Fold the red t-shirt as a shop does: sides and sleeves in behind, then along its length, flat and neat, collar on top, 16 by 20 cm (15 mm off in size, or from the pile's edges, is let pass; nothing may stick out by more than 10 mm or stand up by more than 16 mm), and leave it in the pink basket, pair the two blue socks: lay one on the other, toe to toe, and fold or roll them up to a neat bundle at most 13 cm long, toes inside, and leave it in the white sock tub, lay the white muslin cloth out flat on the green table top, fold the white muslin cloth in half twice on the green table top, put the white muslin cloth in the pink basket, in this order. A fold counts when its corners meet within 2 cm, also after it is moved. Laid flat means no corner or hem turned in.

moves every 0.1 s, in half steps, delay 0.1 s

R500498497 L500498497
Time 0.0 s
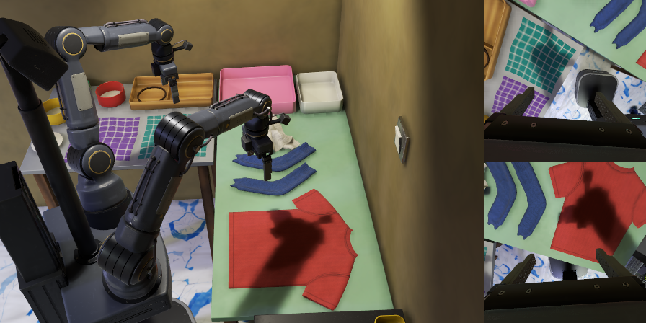C543 R493782543500600500541500409110e449699483 L421770626500600500541500409110e364689576

B502503495
B508511483
B517522466
B526532450
B533540438
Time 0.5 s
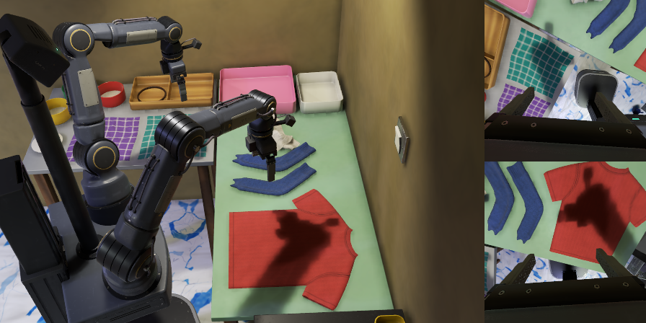C543 R499782542500600500533500406110e451699486 L434770631500600500533500406110e374689587

B538545430
B539546428
B538544429
B533539437
B527533447
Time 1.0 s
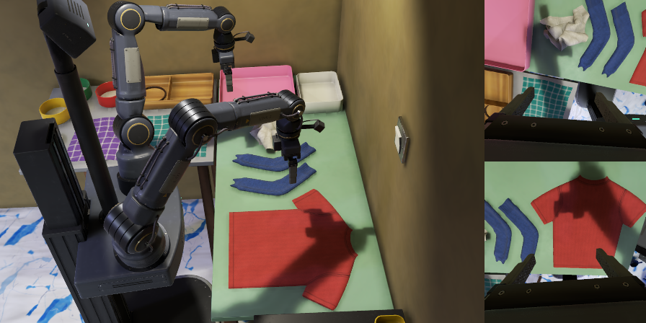C543 R519782539499600500509500400110e457699496 L477770641500600500509500400110e407689612

B520525460
B511514478
hold
hold
hold
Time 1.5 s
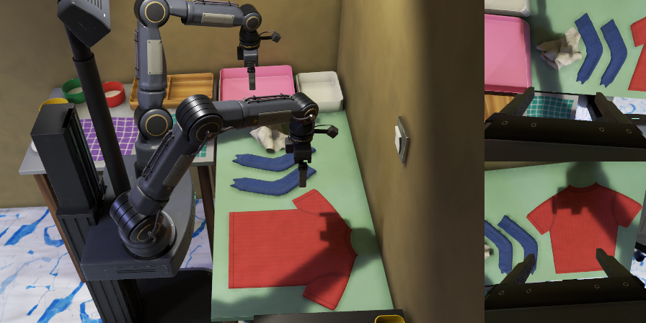C543 R523782536500600500501500400110e459698498 L490770641500600500501500400110e418689618

hold
hold
R501500486 L498502479500502500500
R503500468500498500493 L494504458500506500493
R506504450 L493508433500508500500
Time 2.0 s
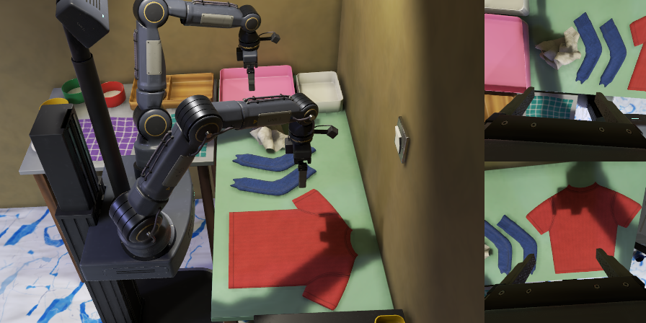C543 R524782533500600500502500400110e459698497 L490771637500600500499500400110e417689617

R510506441500496500488 L494512419500510500488
R511510435500496500500 L493518407500512500500
R513512429500496500493 L492520400500512500482
R512514431500496500500 L492522400500512498500
R512514433500494500495 L492524398500514500495
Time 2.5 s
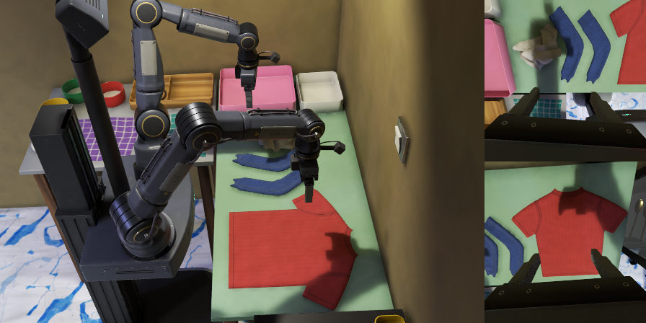C543 R527785517499600500505500400092e460698489 L488776614500600500490500401092e415688616

R511516435500494498500 L490526398500514500500
R511518437500496498494 L490528400498512500494
R509520438500496500500 L489528404498512500500
R510522441500496500495 L490530402500514500495
R509524445500496500500 L491530404500514500500
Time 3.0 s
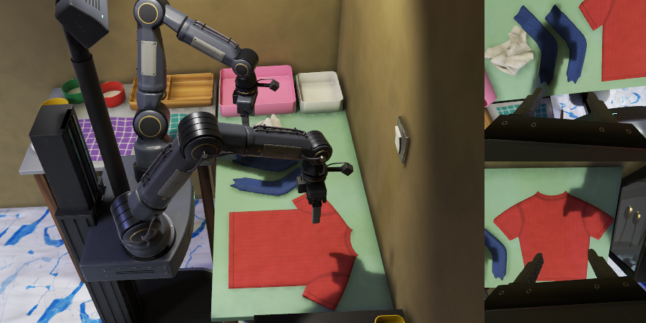C543 R531790501500600500509500400076e462699482 L486783589500600501478500403076e422688615

R509524449500496500495 L491532406498512500494
R508524451500494500500 L489532406498512500500
R508526451500494500494 L489534406500514500495
R510528453 L489536406500514500500
R509528455498496500495 L489536406498512500495
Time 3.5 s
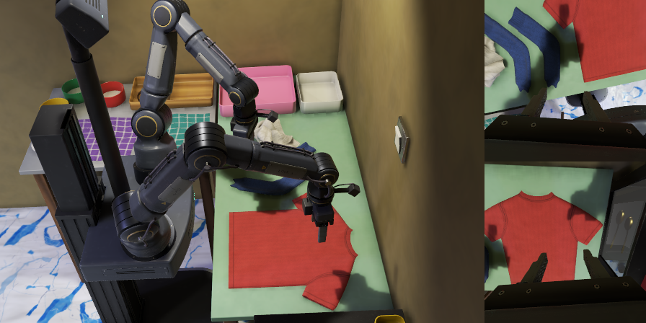C543 R533798488499600500513501401065e465702476 L484792564500600501466501406065e437690609

R507528458498494500500 L488536408498512500500
R506528460500494498494 L486536407500514500494
R507530465 L488536410500514500500
R505530466500496500495 L488538410498514500495
R506530469500496500500 L488540412498512500500
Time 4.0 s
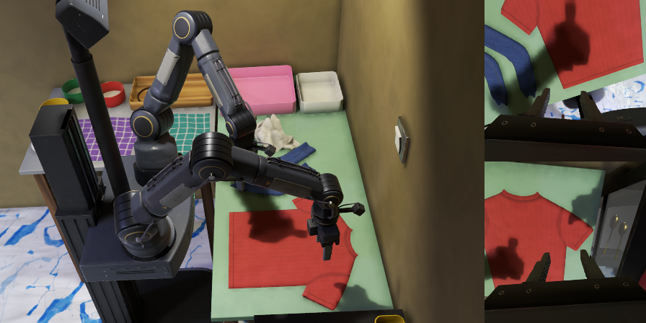C543 R536805478500600500518500402049e469706472 L482802541499600500456500410049e453694594

R504530470500496500496 L488540412498512500496
R504534472500496500500 L487540414498512500500e546532428
R506536473498496500496 L486544411500514500496e544538423
R505540475498496500500 L485546413500514498500
R505544476500496500496 L485548413498514498496
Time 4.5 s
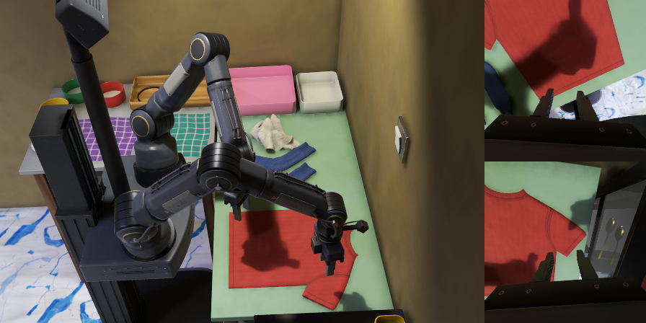C543 R538815471499600500521500402041e473712469 L479813517500600501445500416041e464703574

R502544478500496498500 L486548418498512500500
R502548480500496498496 L484554417500514500496
R502550482500496500500 L484556417500514500500
R503552484500496500497 L484556417498512500497
R502548488500496500500 L485552425498512500500
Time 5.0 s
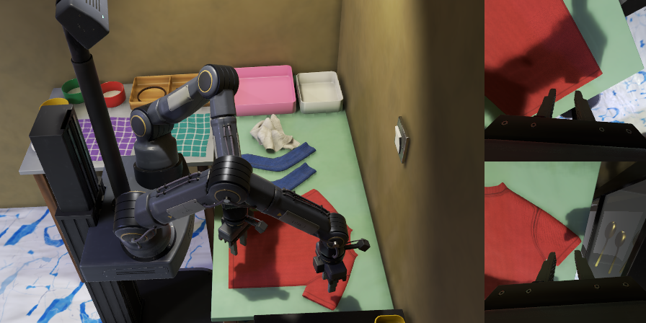C543 R539828465500600500525501403030e478719466 L475827496500600501436500423030e468715553

R502546490 L485548432498512500500
R501536494498498500500 L489538445498510500500
R501526496 L492528462498506500500
R500512500500498500500 L494516480
R498502500500498500497 L497504495500502500497
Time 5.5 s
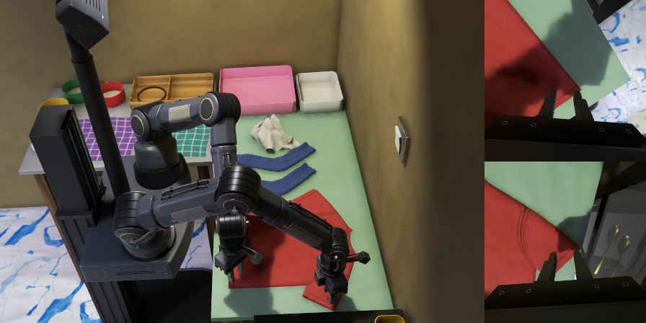C543 R539837463499600500527500404030e481725465 L473837483499600500431500428030e468726541

R498498502 L498498500500500500497
hold
R498498502500500498497
hold
hold
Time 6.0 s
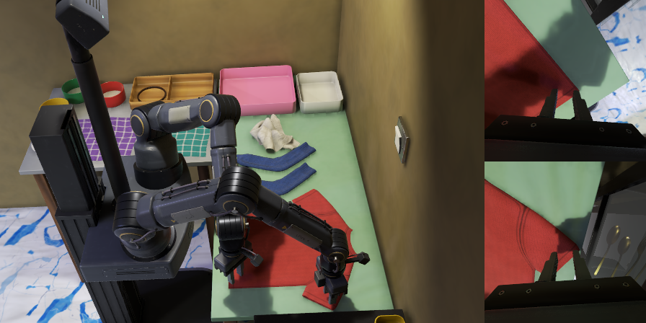C543 R539837463500600500527500404027e481725465 L473837483499600500431500428027e468726541

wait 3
R497496504 L497496504
hold
R498496502
hold
hold
R498510502 L498510500498500498500
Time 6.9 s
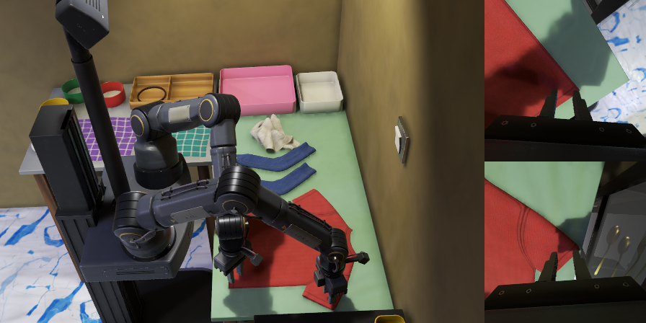C543 R539837463500600500527500404027e481725465 L473837483499600500431500428027e468725541

R498520502 L498520500
R498528502500502502500 L498528500e508522491
R500524500 L500526500
R500514502 L500516500
hold
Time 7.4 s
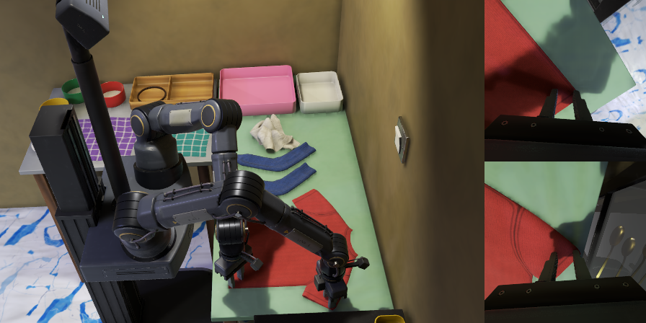C543 R539842463499600500526500404027e483729465 L473842482500600500431500428027e469729539

hold
R498498502
hold
R498500502 L498500502
R498502502 L498504502
R498504502 L498506502
R500506502 L498506502
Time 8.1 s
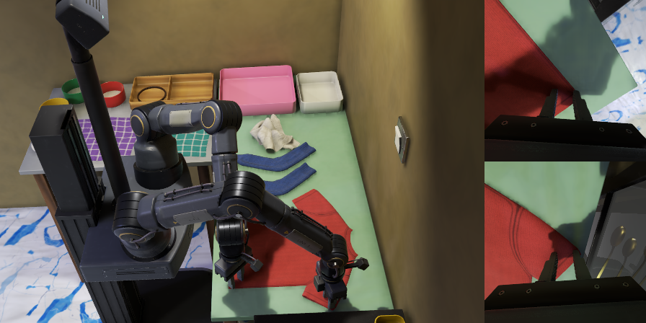C543 R539843463500600500526500404027e483729465 L473843482500600500431500428027e469729539

R498506502 L498506502
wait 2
R498506502500500500496 L498504502500500500496
R497504504 L499504504
R497504504500500500490 L499504504500500500490
R497504505 L501504504500500500490
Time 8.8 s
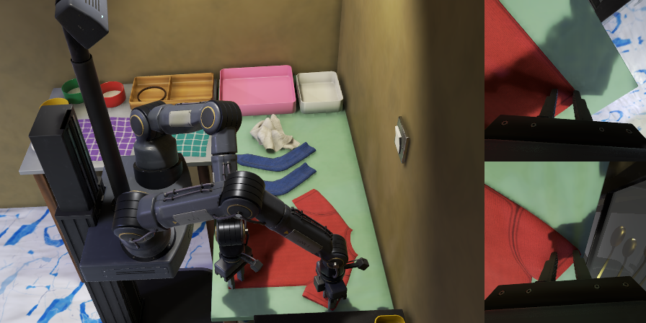C543 R539843464500600500526500404018e484729465 L473843482501600500431500428027e469730538

R497504505500500500497 L501504506
R496504507 L501504506500500500497
R494504507500500500497 L503504507500500500493
R494504507 L503504507
R496504507500500500497 L502504509
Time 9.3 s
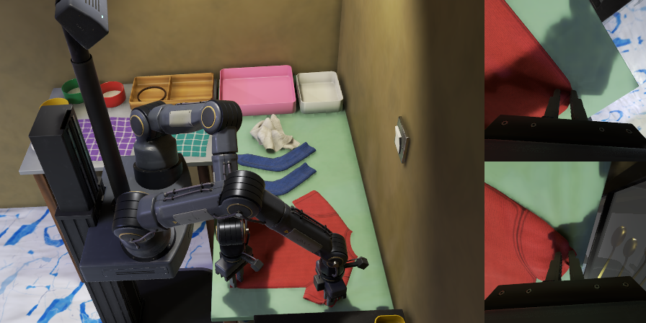C543 R539843464500600500526500403012e484729466 L473843483500600500431500428017e469730539

R496504507 L502504509
R496504507500500500497 L503504507500500500495
R494504507 L503504507500500500495
R494504507 L501504506
L501504506
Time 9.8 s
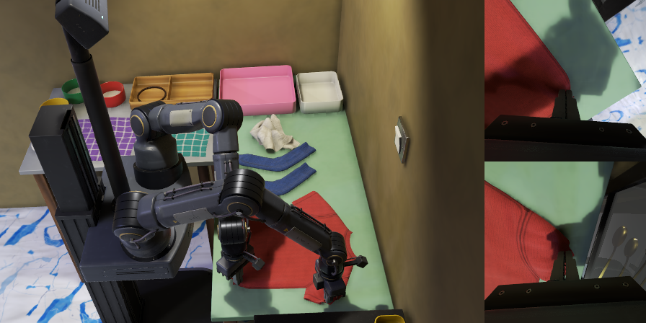C543 R539843465500600499526499403002e484728466 L474843483500600499431500428001e470729540

R496502507 L502504509
hold
R497504505
hold
L499506504
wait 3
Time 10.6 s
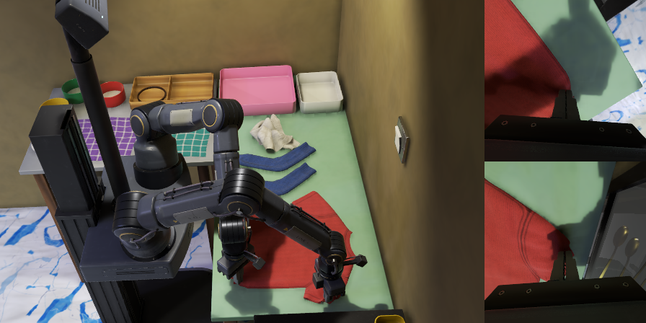C543 R539843466500600499526499403002e484728467 L474843484500600499431500428001e470729540

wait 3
R497492505498500502500 L499502506498498500500
R496480507496500501500 L499498506496498501500
R498464512492502498500 L500492508492496500500
R497450514488504498500 L498486508487494501500
R497444524486504497500 L498482510485494501500
R497444532484506497500 L500482512485494501500
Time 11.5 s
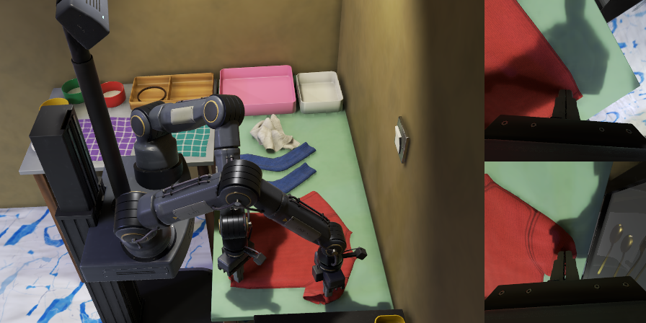C543 R539835468501600493524493403002e481721473 L475841485499600493433494426000e471726545

R497450542484506499500 L499482514485496501500
R498454549484506499500 L498484518485494501500
R498462551486504499500 L498486520485494501500
R495466552486504497500 L500486520485496501500
R495472554486504497500 L500488520487496501500
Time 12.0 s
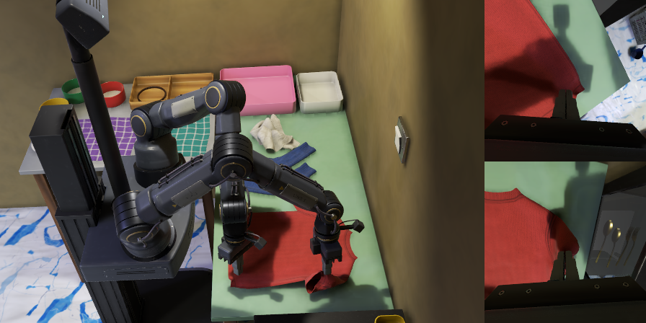C543 R538824479502598480520480404002e477715488 L475837489499598480437484424000e472720553

R497478553488504498500 L498492518489496502500
R499484545490504498500 L497494516491496502500
R498490530494504499500 L498496512494498501500
R496494518496502501500 L499498506496498501500
L500498502
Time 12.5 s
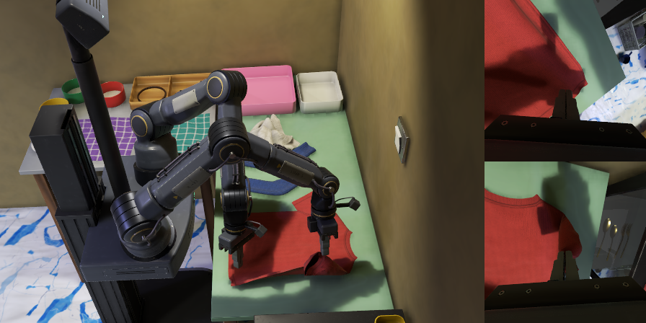C543 R538820490502596472516472405002e476714497 L475836493499596472439477424000e473718558

L498498502500500500500
hold
hold
L498500500
hold
L498502498
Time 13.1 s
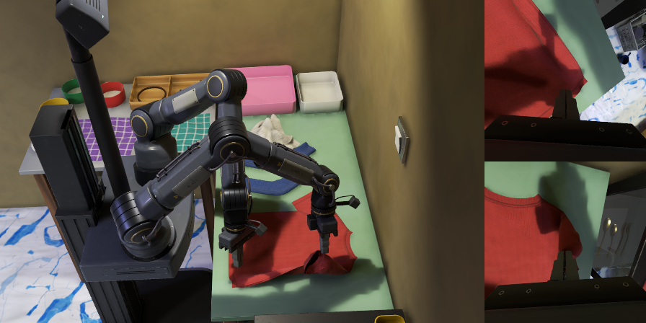C543 R538819490502596471516471406002e476714497 L475836493498596471439476424000e473718558

hold
hold
hold
L501498496502506498507
L502498492505514497511
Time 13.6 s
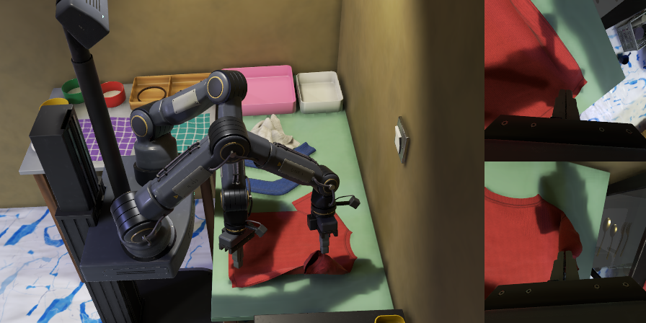C543 R538819490502596471516471406002e476714497 L475836492498596472439477424000e473719558

L503498486509520496500
L504498482513526497514
L505498476513532495500
L506498479513534495509
L504498480516534493500
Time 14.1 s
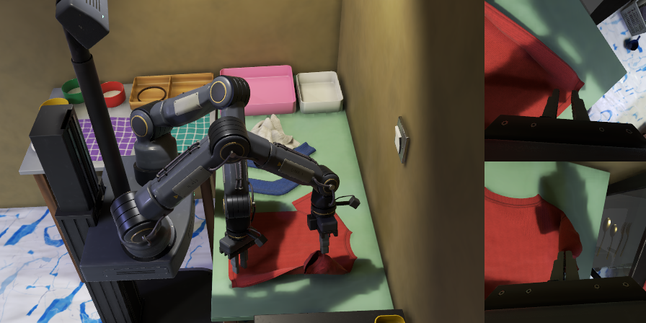C543 R538819490502596471516471406002e476714497 L476836488497598481423486438028e475724554

L504498482516534493509
L503498484516534493500
L505500487515534495506
L502502488513532495500
L502504488509528494500
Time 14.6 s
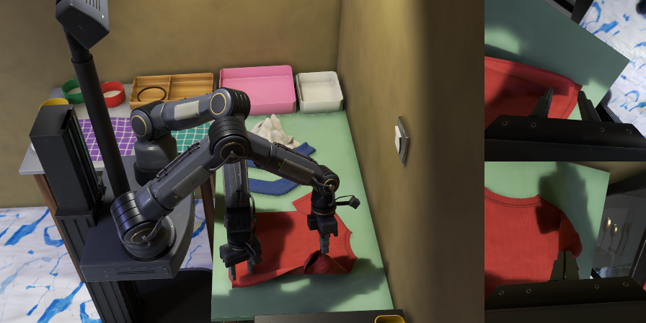C543 R538819490502596471516471406002e476714497 L478836483498600496407497463045e474729547

L502514490505522497500
L503524495502516498500
L501528496500514500500
L498522498500510500500e509524496
L498512500
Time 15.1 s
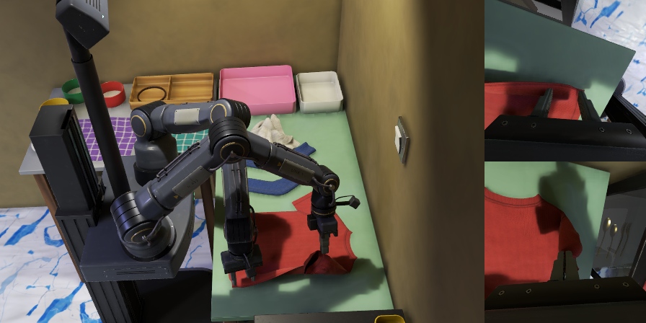C543 R538819490502596471516471406002e476714497 L479841481500600500402500480045e475735543

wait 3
L500500502
hold
L499498504
L499498504
hold
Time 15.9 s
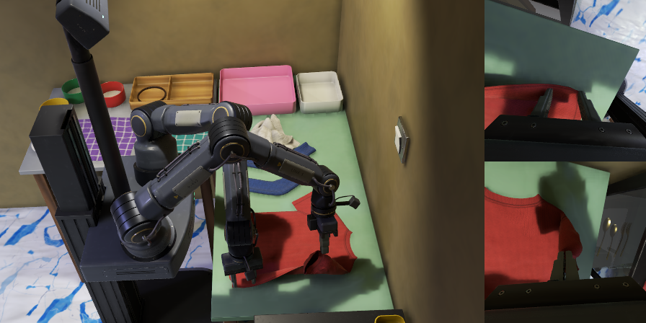C543 R538819490502596471516471406002e476714497 L479842481500600500402500481045e475735543

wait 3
L498502502
L498504502
L498506502
L500506500
L500506500
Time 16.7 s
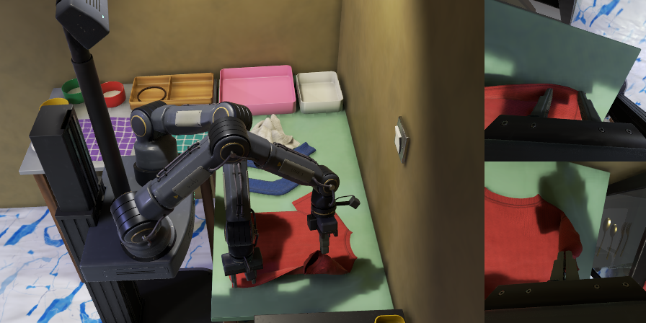C543 R538819490502596471516471406002e476714497 L479843481500600500402500480045e476736543

L498504502
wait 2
L498504502500500500494
L500504502
L502504502500500500490
L504504503498500500490
L504504503500500500490
